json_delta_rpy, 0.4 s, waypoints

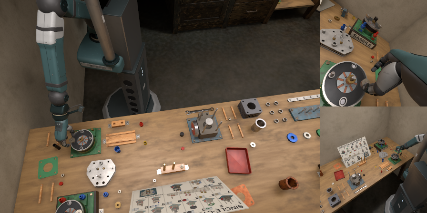R 36 597 115, 0 2 -100, -1 100 2, 24, tips 15 20 124, 15 74 126, 6 43 75. Base. Camera -470 820 1014, 11 -48 -87, -98 -21 -1

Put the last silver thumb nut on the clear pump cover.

{"arm": {"position": {"x": -67.3, "y": 78.5, "z": 77.6}, "rotation": {"roll": 0.0, "pitch": 0.2, "yaw": 5.7}, "thumb": {"thumb_x": 0.4, "thumb_y": -0.7, "thumb_z": 0.0}, "index": {"index_x": 0.0, "index_y": 0.5, "index_z": 0.0}, "middle": {"middle_x": 0.0, "middle_y": 0.0, "middle_z": 0.1}}, "base": {"forward": -0.1, "left": 0.0, "turn_left": 0.0}}
